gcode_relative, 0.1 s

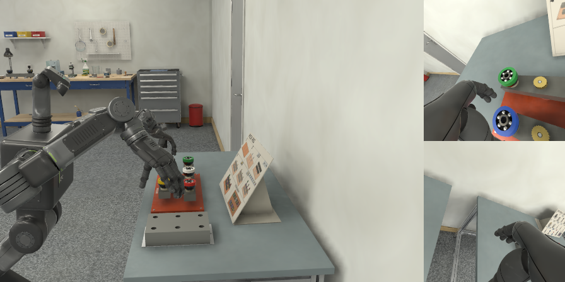R 473 -430 321, 0 0 -100, 88 -47 0, 96, tips 15 -12 123, 21 106 124, 4 106 125, -13 107 122, -28 104 102. L 449 428 147, 0 0 -100, -70 -71 0, 83, tips 15 2 125, 24 -96 126, 7 -96 126, -10 -41 65, -22 -39 58. Base. Camera 535 -1391 706, 7 96 -26, 100 -8 -1

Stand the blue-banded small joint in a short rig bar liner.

T1 G91 G1 X0.4 Y0.1 Z-0.1
T2 G91 G1 X-5.5 Y-2.9 Z18.9 A0.0 B0.0 C0.0 S89.6
T2 M100 (ring) 0.1 0.9 1.0
